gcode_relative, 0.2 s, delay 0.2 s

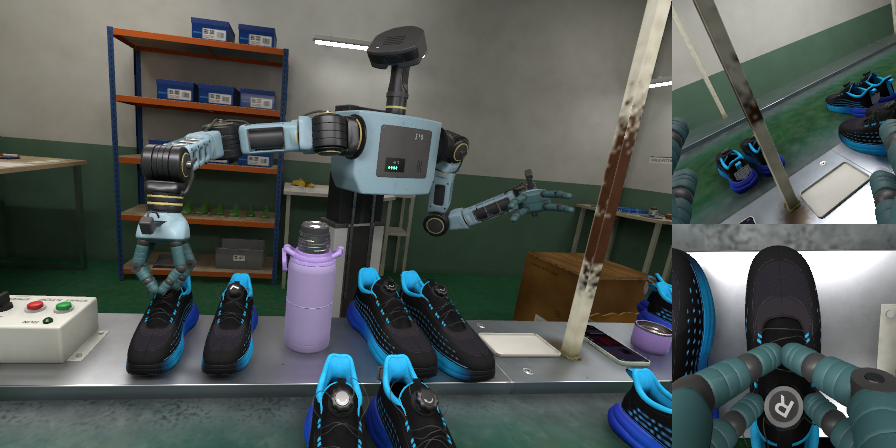R 228 -656 124, 17 -7 -98, -41 -91 0, 0, tips 19 -8 130, 19 5 130, -19 20 131, -19 -21 131. L 404 229 286, 62 -78 -6, -75 -57 -33, 112, tips 19 66 131, 19 -66 131, -19 -66 131, -19 66 131. Base. Camera 902 -726 399, -82 53 -21, 52 85 9

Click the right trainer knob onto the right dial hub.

T1 G91 G1 X0.0 Y0.0 Z0.0 A0.0 B0.0 C0.0 S20.5
T1 M100 (thumb) 0.0 -14.2 1.4
T1 M100 (index) 0.0 16.4 1.7
T1 M100 (middle) 0.0 8.1 1.3
T1 M100 (ring) 0.0 -7.6 1.3
